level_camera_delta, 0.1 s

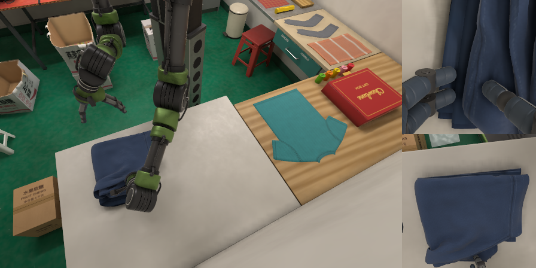R -347 611 430, 0 100 0, 91 0 41, 126, tips 0 -75 146, 12 74 147, -12 74 147. L -238 813 186, -27 96 3, -35 -12 93, 25, tips 0 22 146, 12 -21 147, -12 -20 146. Base. Camera 865, 4 87 50, 100 -5 0

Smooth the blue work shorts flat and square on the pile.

R500500500t500500500i500500500m500500500 L500500503496500499493t500493498i500506498m500504499 B500500500
